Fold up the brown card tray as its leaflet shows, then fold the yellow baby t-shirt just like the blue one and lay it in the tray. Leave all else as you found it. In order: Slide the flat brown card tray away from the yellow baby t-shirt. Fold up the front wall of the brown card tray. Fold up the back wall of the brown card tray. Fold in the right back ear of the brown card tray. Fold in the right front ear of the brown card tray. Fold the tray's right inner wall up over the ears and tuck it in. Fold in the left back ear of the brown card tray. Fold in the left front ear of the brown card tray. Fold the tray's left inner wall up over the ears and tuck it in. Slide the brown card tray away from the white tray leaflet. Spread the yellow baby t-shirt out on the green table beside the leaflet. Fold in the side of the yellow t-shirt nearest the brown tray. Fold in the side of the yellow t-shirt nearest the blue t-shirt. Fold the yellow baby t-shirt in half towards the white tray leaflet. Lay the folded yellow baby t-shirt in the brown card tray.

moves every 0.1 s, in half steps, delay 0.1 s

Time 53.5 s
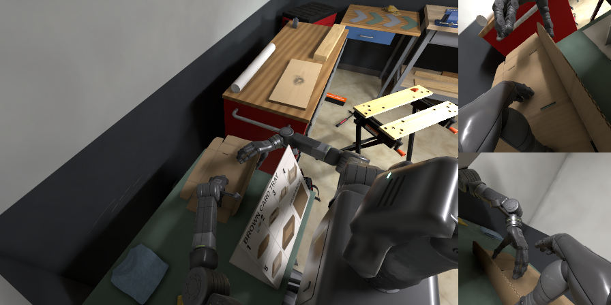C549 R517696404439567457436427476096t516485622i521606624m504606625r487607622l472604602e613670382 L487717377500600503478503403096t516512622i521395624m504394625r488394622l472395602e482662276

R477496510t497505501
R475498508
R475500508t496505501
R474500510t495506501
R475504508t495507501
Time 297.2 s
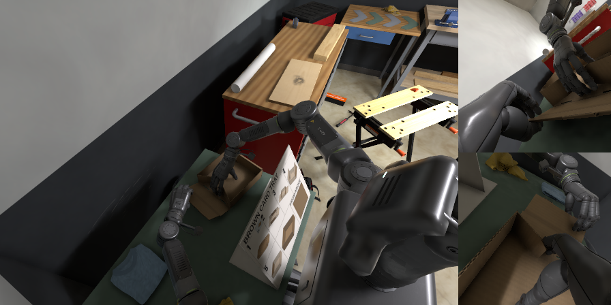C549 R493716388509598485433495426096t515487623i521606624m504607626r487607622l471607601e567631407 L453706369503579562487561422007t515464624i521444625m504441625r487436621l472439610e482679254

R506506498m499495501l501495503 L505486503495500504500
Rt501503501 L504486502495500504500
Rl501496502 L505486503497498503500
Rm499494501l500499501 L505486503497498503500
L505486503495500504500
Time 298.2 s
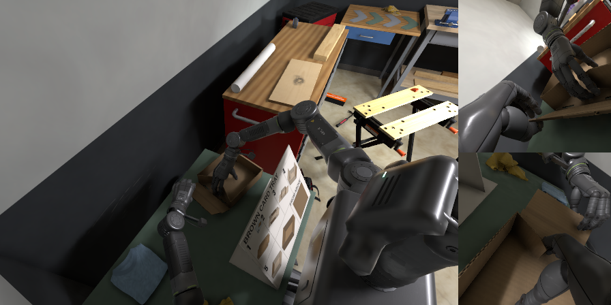C549 R493716388509598485433495426096t515488623i521606624m504607625r487607622l473603603e568631407 L455701372496583555483554417008t515465624i521444625m504441625r487436621l473439610e478675254

Rl499503498 L507486505497500503500
L505486503495500504500
L508488503495500504500t501493498
R503508497 L507488505495500504500
L508488506497500503500
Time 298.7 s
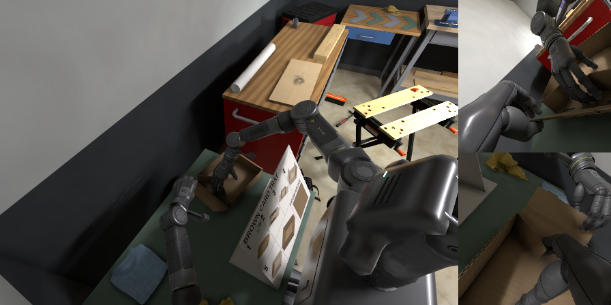C549 R493716388509598485433495426096t515488623i521606624m504606625r487607622l473603603e567631407 L457699374494585551481550415008t515466624i521444625m504441625r487436621l473439610e476672255

R503506497l499503498 L508488506497498503500
Rt501503501 L508488506495498504500
L508488506495500504500
Rl498504498 L510488505495500504500
L508490503497500503500
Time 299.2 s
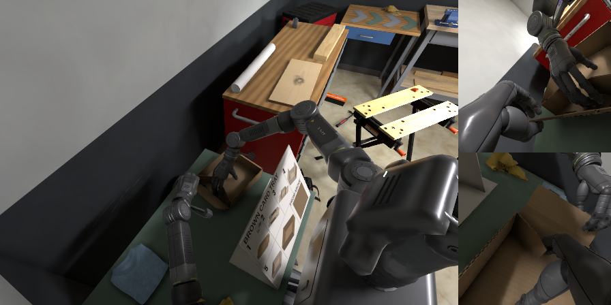C549 R493716388509598485433495426096t515487623i521606624m504606625r487607622l472604603e567631407 L459697376490587548479545413009t514467624i521444625m504441625r487436621l473439610e476670257

L507490505497500503500
L508490506495498504500
Rm499496501 L511488506495498504500
L511490506497500503500
Rl501500500 L508490506497500503500
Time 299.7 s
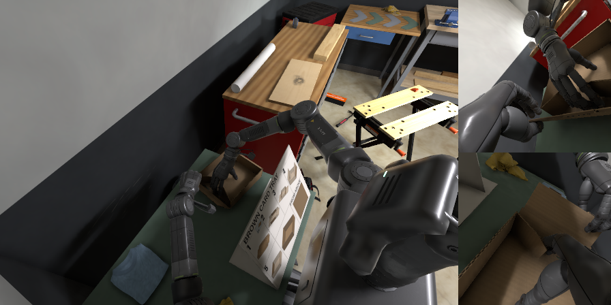C549 R493716388509598485433495426096t515488623i521606624m504606625r487607622l471607601e567631407 L461696378487589545478541412010t514467625i521444625m504441625r487436621l473438610e476669260

Rt501504501l501499500 L508490506495500504500
Rl501499501 L510490505495498504500
L510490505495498504500e494486508
Rl499501500 L510490505e489482509
Rm498497501l500499501 L508492506498500504500l500503499e492484509
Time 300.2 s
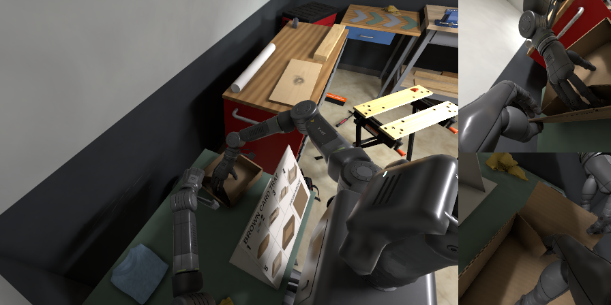C549 R493716388510598485433495426096t516488623i521606624m504606625r487607622l472606601e567631407 L462694380484590541476537410010t513468625i521444625m504441625r487436621l473438610e474666262

Rt500504501l500498501 L508492506498500504500e495488510
L507492505497498503500
Rt500504501 Ll500502500
Rt500505501l500498501
hold
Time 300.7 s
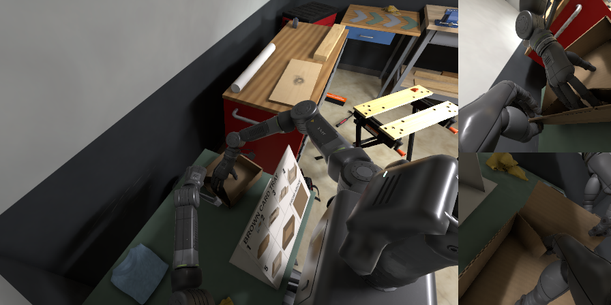C549 R493716388510598485433496426096t515489623i521606624m504606625r487607622l472603603e567631407 L463694381482590539476535409011t513468625i521444625m504441625r487436621l474437610e474664264

hold
Rt500505501m498497502l500498501 Ll499503499
Rt500504500l500499501
Rt500503500
Ll499502500
Rl500501499
R503506497t500503501m498498500 L496500493503500497500
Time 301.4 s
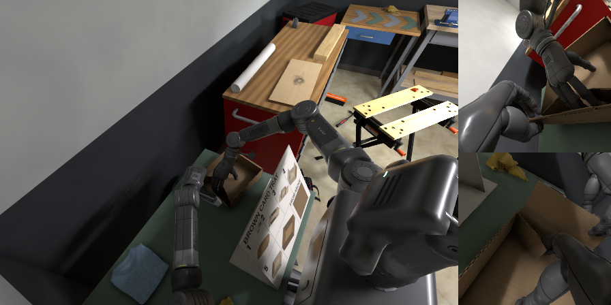C549 R493716388509598485433495426096t516490623i521606624m504606626r487607622l472602604e568631407 L463694381482590539476535409010t513468625i521444625m504441625r487436621l473437610e474664264

Rl499502498 L488504484508500493500
Rl499502498 L482508476511500491500l499503499
Rm499498500l499504497 L480510475509500489500
Rt500502500l499505497 L481510479509500489500
Rl499506496 L483512480509500492500l500502500
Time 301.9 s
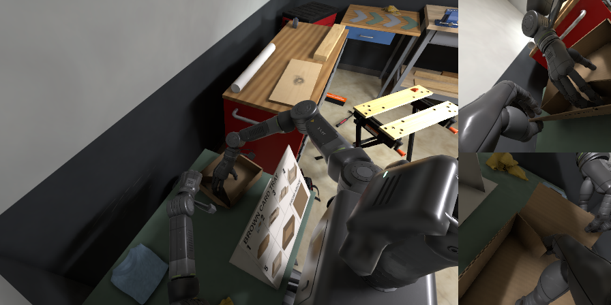C549 R493716387510598486433496426096t515490623i521606624m504606625r487607622l473601604e567631407 L459696376489588546478543412008t514466624i521444625m504441625r487436621l473438609e473667258

Rl499504497 L484512479509500492500l500501500
Rm499498501l499505497 L484514479508498491500t501493498i500501500m500501500
R500500497l498505497 L487510485506498492500
R500492494 L493506492
R496482493t500500501
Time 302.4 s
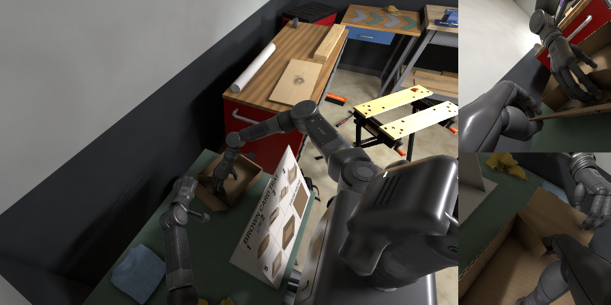C549 R493716387510598486433496426096t515492623i521606624m503605626r487607622l472606601e568631407 L456700373494586551481550415005t515463624i521445625m504442625r487436621l473438609e474671254

R495476491t500497501l500499500 L502496499
R494472490t500496500m501501499
R490468485m501502499l500499501 Lm500502499
R485466483
R486468481
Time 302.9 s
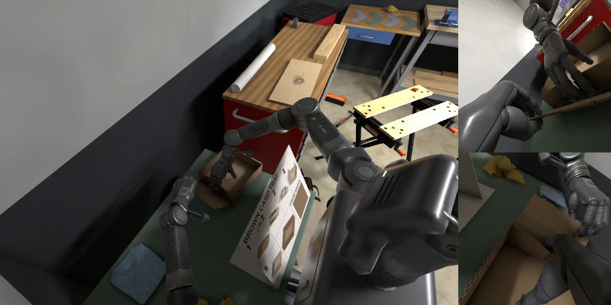C549 R491709385511598486433497426096t515488623i521606624m504606625r487607622l472604603e567628407 L456700373494586551481550415004t515462623i521445625m504441625r487436621l473439609e474671254

R490464485
R496456493e500476503
R502450499
R503450500
R515462511503502500500
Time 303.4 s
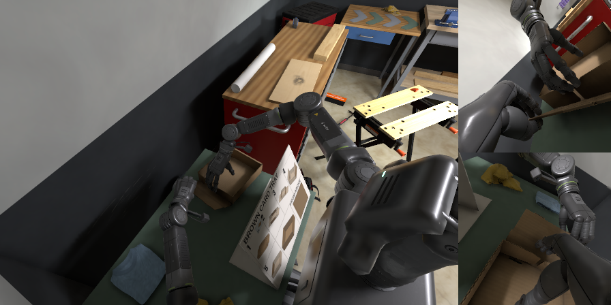C549 R489698383511598486433497426096t515488623i521606624m504606625r487607622l472605602e569622408 L456700373494586551481550415004t515462623i521445625m504441625r487436621l473439609e474671254

R532480530504502502500
R546492543504502502500
R547496547505502503500
R547496547507502502500
R547496547507502502500e545492500 Lt500497499
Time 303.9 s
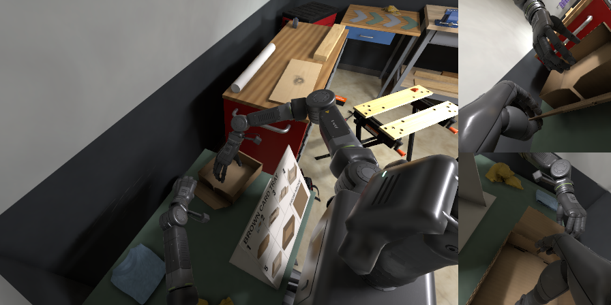C549 R500696395508599490431499427096t515488623i521606624m504606625r487607622l472605602e581621409 L456700373494586551481550415004t515462623i521445625m504441625r487436621l473439609e474671254

R547496547504502502500e541492498
R547498547
R549502547
R549504547
R548502548
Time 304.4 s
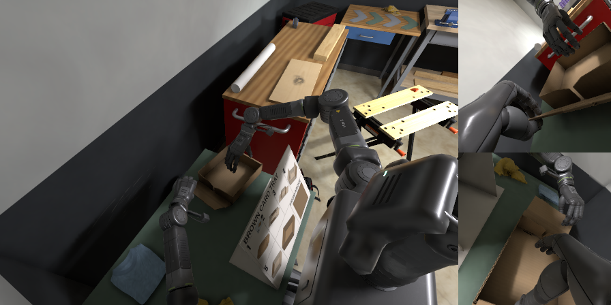C549 R512696408507599492431499428096t515488623i521606624m504606625r487607622l472605602e591621408 L456700373494586551482550415004t515462623i521445625m504441625r487436621l473439609e474670254

R548502546
R535510533
R517524517
R505536503
R502540499
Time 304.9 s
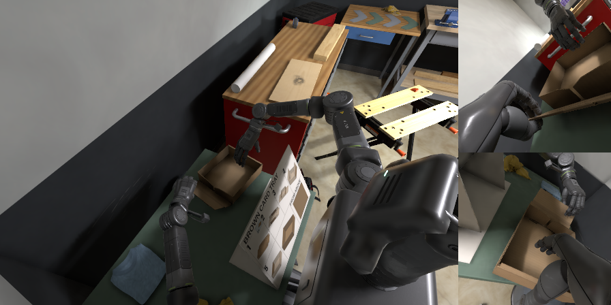C549 R520701416508599492431499428096t515488623i521606624m504606625r487607622l472605602e593623408 L456700373494586551481550415004t515462623i521445625m504441625r487436621l473439609e474670254

R502540499 Lt499497499
R503538497e483506502 Lm500503499
R503536497
R503536500
R503528500
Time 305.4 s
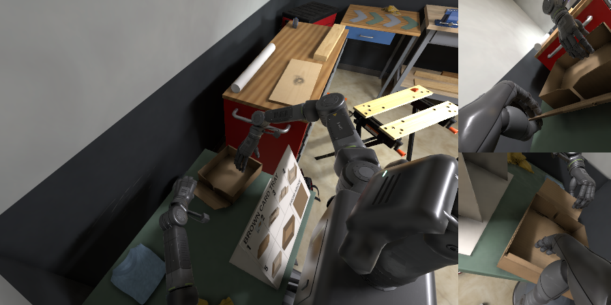C549 R520712416508599492431500428096t515488623i521606624m504606625r487607622l472605602e588625408 L456700373494586551481550415004t515462623i521445625m504441625r487436621l473439609e474671254

hold
hold
hold
hold
R500498497
R500504497
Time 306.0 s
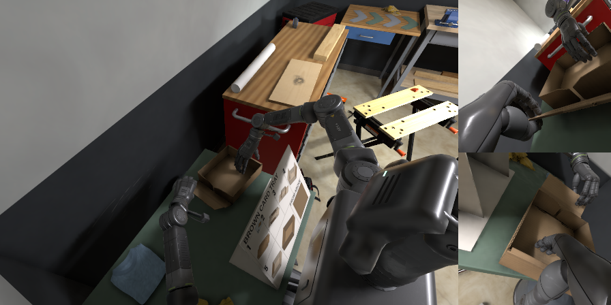C549 R520714416508599492431499428096t515488623i521606624m504606625r487607622l472605602e588626408 L456700373494586551481550415004t515462623i521445625m504441625r487436621l473439609e474671254

R500508497
R502510499
R502510499
R503512497
Lt500496499
